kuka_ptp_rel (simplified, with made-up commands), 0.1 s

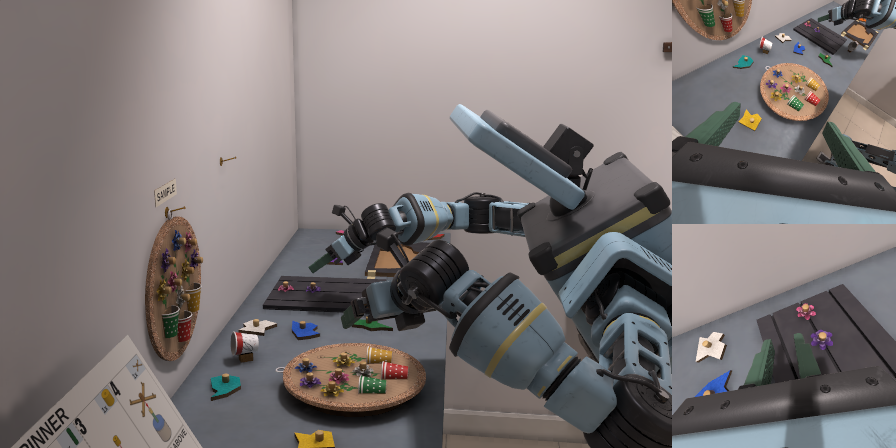R joints 110 56 -75 97 -140 63 60, 704 -366 889, 77 -15 -62, -19 -98 0, 27. L joints 65 82 -2 113 123 -72 150, 465 341 1049, 40 -71 -58, -86 -50 1, 110. Torso joints 307. Base. Camera 352 1472 1506, 16 -95 -26, -99 -16 -1

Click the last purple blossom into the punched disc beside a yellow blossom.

R: PTP_REL {A1 -1.04, A2 0.17, A3 0.21, A4 -2.78, A5 -0.40, A6 -1.94, A7 -0.72}
L: PTP_REL {A1 -0.14, A2 0.04, A3 0.09, A4 0.02, A5 0.03, A6 0.05, A7 -0.03}
